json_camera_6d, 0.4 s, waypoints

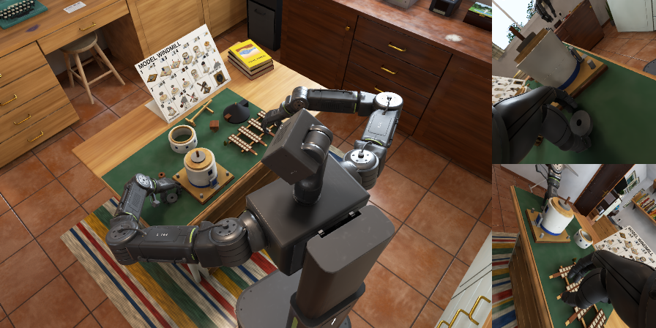R 103 -128 1429, 3 60 80, -99 -11 13, 23, tips 12 21 105, 20 57 106, 5 58 106, -8 34 55, -18 33 49. L -294 129 1421, 5 59 80, -69 60 -40, 51, tips 13 -8 104, 20 -72 105, 5 -71 105, -8 -34 56, -18 -33 50. Base. Camera 1226, -3 -60 -80
{"right": {"position": [0.103, -0.128, 1.429], "rotation": [-0.164, 0.789, -0.592, -0.986, -0.110, 0.126], "gripper": 0.023, "thumb": [0.012, 0.021, 0.105], "index": [0.020, 0.057, 0.106], "middle": [0.005, 0.058, 0.106], "ring": [-0.008, 0.034, 0.055], "little": [-0.018, 0.033, 0.049]}, "left": {"position": [-0.294, 0.129, 1.421], "rotation": [0.725, 0.532, -0.438, -0.687, 0.604, -0.404], "gripper": 0.051, "thumb": [0.013, -0.008, 0.104], "index": [0.020, -0.072, 0.105], "middle": [0.005, -0.071, 0.105], "ring": [-0.008, -0.034, 0.056], "little": [-0.018, -0.033, 0.050]}, "base": [0.000, 0.000, 0.000]}

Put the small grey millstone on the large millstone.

{"right": {"position": [0.104, -0.128, 1.429], "rotation": [-0.164, 0.789, -0.592, -0.986, -0.110, 0.126], "gripper": 0.023, "thumb": [0.012, 0.022, 0.105], "index": [0.020, 0.057, 0.106], "middle": [0.005, 0.057, 0.106], "ring": [-0.008, 0.034, 0.054], "little": [-0.018, 0.033, 0.050]}, "left": {"position": [-0.294, 0.132, 1.426], "rotation": [0.726, 0.533, -0.435, -0.687, 0.604, -0.405], "gripper": 0.027, "thumb": [0.013, -0.014, 0.104], "index": [0.020, -0.063, 0.105], "middle": [0.005, -0.063, 0.105], "ring": [-0.008, -0.033, 0.056], "little": [-0.017, -0.033, 0.050]}, "base": [0.000, 0.000, -0.001]}
